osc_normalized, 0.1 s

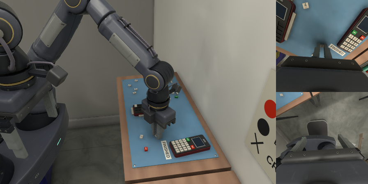R 285 -120 218, 0 0 -100, 0 -100 0, 110. L 524 106 15, 0 0 -100, 73 -68 0, 13. Base. Camera 559 -406 533, -15 81 -56, 99 17 -3

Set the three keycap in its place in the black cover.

[0.002, 0.000, -0.001, 0.000, 0.000, 0.000, -1.00, 0.006, -0.001, 0.076, 0.000, 0.000, 0.000, 0.85, 0.000, 0.000, 0.000]
